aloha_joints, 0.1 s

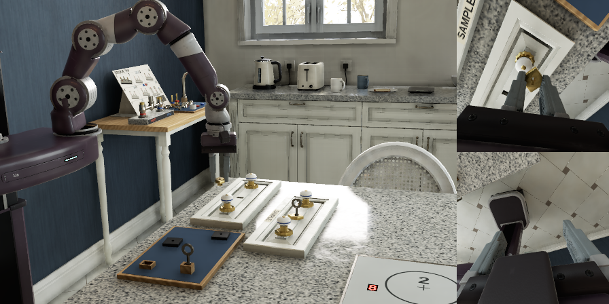R joints 30 -5 13 126 0 47 -30, 288 -319 286, 0 0 -100, 0 -100 0, 94. L joints 29 24 35 90 0 31 92, 400 373 117, -1 -1 -100, -86 -50 1, 25. Torso joints 786. Base. Camera 1188 -900 551, -50 84 -24, 86 50 -3
[0.497, 0.427, 0.608, 1.569, 0.003, 0.548, 1.600, 0.27, 0.521, -0.090, 0.226, 2.193, 0.002, 0.813, -0.522, 1.00, 0.786, 0.000, 0.000, 0.000]

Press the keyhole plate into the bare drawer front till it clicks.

[0.581, 0.485, 0.577, 1.500, -0.006, 0.587, 1.934, 0.00, 0.520, -0.090, 0.226, 2.193, 0.000, 0.813, -0.520, 1.00, 0.786, 0.000, 0.000, 0.000]
